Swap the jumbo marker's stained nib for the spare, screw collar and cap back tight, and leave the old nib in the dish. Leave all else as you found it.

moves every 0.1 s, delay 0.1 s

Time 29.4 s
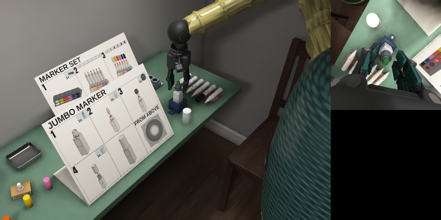C541 R512697520500600500405500531045e622601550

hold
R500499499501501500460
R500500499501501500460
R500500499500500500460
R500499500500500500476
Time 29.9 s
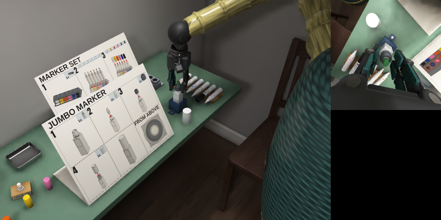C541 R512697519500600500405500532024e622601550

R500499500500500500500
hold
hold
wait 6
R500499499500484500500
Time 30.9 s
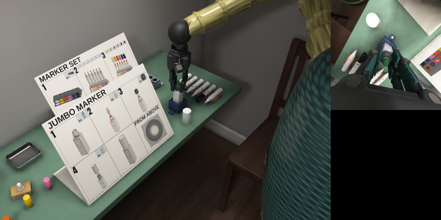C541 R512697520500600500405500532023e622601550

R500499499500467500500e503503501
R500499499500457500500
R500499500500452500500
R500499500500450500500
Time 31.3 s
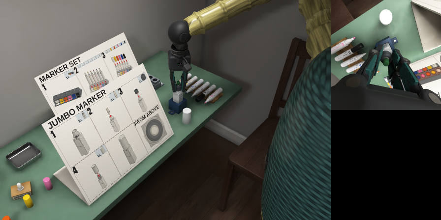C541 R512697519500600500402500482023e623601550

R500499499500450500500e501501500
R500499499501450500500
R501499499501450500500
R500499500500450500500
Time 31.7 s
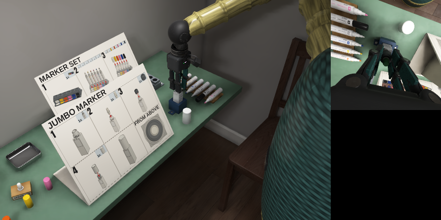C541 R512697519500600500442500419023e623601550

R500499500500449499500e501501501
R500499499501449499500
R500499499501450500500
R500499500500450500500
